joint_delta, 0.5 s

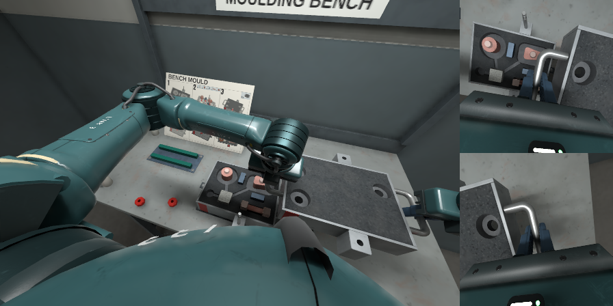R joints 71 84 -79 130 -110 73 48, 393 -337 196, 32 -1 -95, 1 -100 1, 14. L joints 80 17 -88 117 -119 98 98, 388 6 197, 33 2 -94, 1 -100 -1, 14. Torso joints 436. Base. Camera 107 25 582, 63 22 -74, 33 -95 0

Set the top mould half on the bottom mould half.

R518287497536436625720486 L499735516628505453398486 T503 B500500500
